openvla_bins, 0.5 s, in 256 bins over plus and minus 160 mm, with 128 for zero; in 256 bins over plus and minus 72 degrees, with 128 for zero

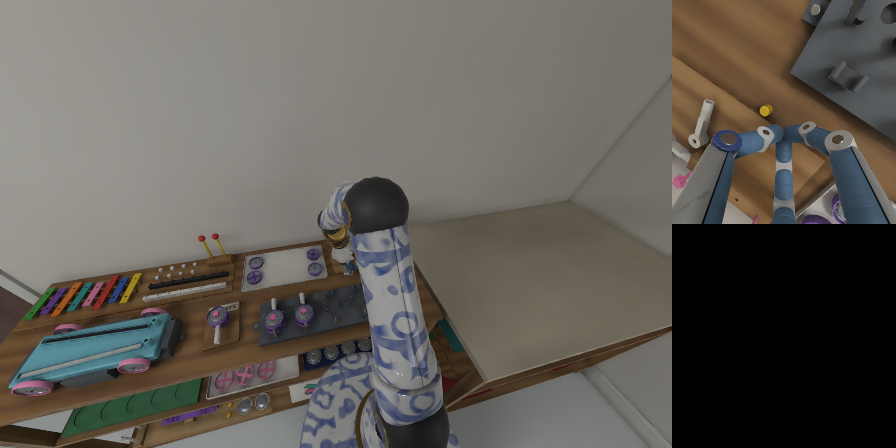R 61 157 817, 31 67 68, -92 38 5, 2, tips 0 -9 144, 8 5 143, -7 4 143. Base. Camera 1486, 0 -75 -66

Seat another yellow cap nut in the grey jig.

127 125 129 128 131 125 22 128 125 129 130 129 129 125 130 130 128 128 128
